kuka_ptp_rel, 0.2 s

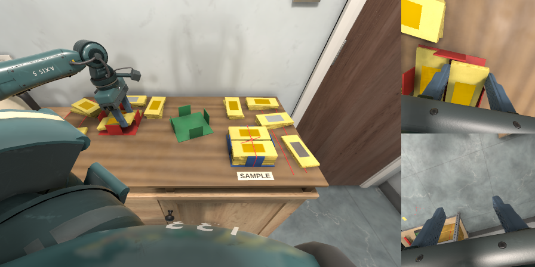R joints 118 100 -87 131 -73 115 -85, 252 -399 1039, 1 0 -100, 87 50 1, 76. L joints 93 103 -93 108 -85 85 -50, 316 507 916, 8 -10 -99, -82 -57 0, 55. Torso joints 351. Base. Head 35 45. Camera 96 47 1281, 58 41 -71, 57 -82 0

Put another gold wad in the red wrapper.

L: PTP_REL {A1 -1.70, A2 -0.75, A3 -1.50, A4 0.21, A5 -1.62, A6 -2.27, A7 0.85}
L: GRIP(52.5)
